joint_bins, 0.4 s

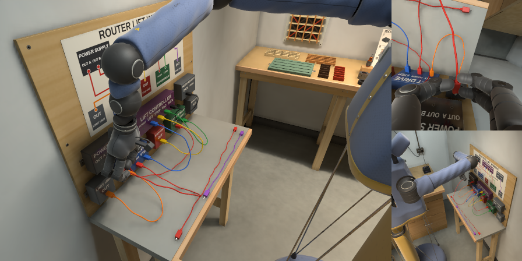R joints 94 -6 -106 82 -73 -6 84, 763 270 219, 21 2 -98, -7 100 0, 6, tips 0 -16 160, 15 9 161, -15 15 161. Torso joints 869. Base. Camera 332 683 768, 33 -74 -58, -91 -41 0

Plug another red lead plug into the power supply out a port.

126 123 126 109 128 130 131 0 128 130 127 128 127 127 128 127 127 129 128 128 128
